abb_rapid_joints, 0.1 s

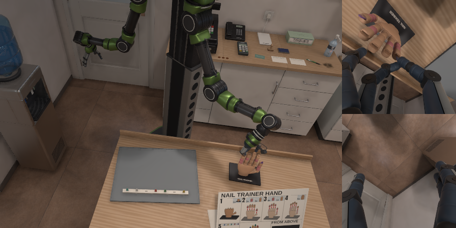R joints 59 12 79 -36 -111 -66, 248 -611 969, 0 0 -100, 100 0 0, 126, tips 0 -75 146, 12 74 147, -12 74 147. L joints 89 26 76 40 -110 91, 152 727 1069, -4 -8 -100, 97 -23 -2, 24, tips 0 6 144, 12 -66 147, -12 -4 144. Torso joints 840. Base. Camera 1063 1015 2182, -52 -48 -71, -72 69 6
T_ROB_R: MoveAbsJ [58.6,11.9,79.2,-35.9,-110.5,-65.7], vmax, fine, tool0;
T_ROB_R: g_MoveTo 126.1;
T_ROB_R: Set_thumb [0.0,-74.8,145.6];
T_ROB_R: Set_index [11.5,73.6,146.7];
T_ROB_R: Set_middle [-11.5,73.6,146.7];
T_ROB_L: MoveAbsJ [89.0,25.6,76.2,40.0,-110.4,90.9], vmax, fine, tool0;
T_ROB_L: g_MoveTo 23.6;
T_ROB_L: Set_thumb [0.0,5.8,144.1];
T_ROB_L: Set_index [11.5,-65.8,146.5];
T_ROB_L: Set_middle [-11.5,-3.9,144.2];
Set_torso [840.5];
Set_base [0.0,0.0,0.0];

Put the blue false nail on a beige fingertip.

T_ROB_L: MoveAbsJ [89.7,25.4,75.5,41.2,-110.1,89.4], vmax, fine, tool0;
T_ROB_L: g_MoveTo 8.8;
T_ROB_L: Set_thumb [0.0,3.8,142.5];
T_ROB_L: Set_index [11.5,-66.1,146.5];
T_ROB_L: Set_middle [-11.5,0.4,142.3];
Set_base [0.0,-0.1,0.0];
